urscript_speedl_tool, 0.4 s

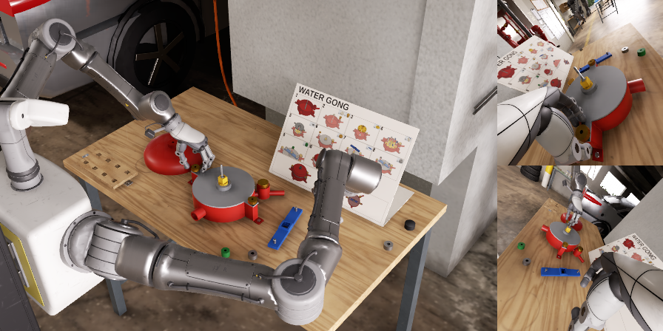R 163 1098 1180, -1 100 0, -43 0 90, 24, tips 15 23 122, 17 78 124, 7 47 80, -11 44 72. L -208 1194 1514, 0 100 0, -98 0 20, 37, tips 14 -24 134, 26 -77 135, 7 -78 135, -11 -44 69. Base. Camera 1273, -2 62 78, 100 3 0

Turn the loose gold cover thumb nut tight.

speedl(in_tool([-0.001, -0.002, 0.001, 0.00, 0.00, 0.00]), a=5) # right
rq_move(196) # right
set_thumb([0.000, 0.000, 0.000]) # right
set_index([0.000, 0.000, 0.000]) # right
set_middle([0.000, 0.000, 0.000]) # right
set_ring([0.000, 0.000, 0.000]) # right
speedl(in_tool([0.003, -0.010, -0.004, 0.02, -0.01, -2.18]), a=5) # left
rq_move(163) # left
set_thumb([0.000, 0.000, 0.000]) # left
set_index([0.000, 0.000, 0.000]) # left
set_middle([0.000, 0.000, 0.000]) # left
set_ring([0.000, 0.003, 0.002]) # left
set_base([0.000, 0.000, 0.000])
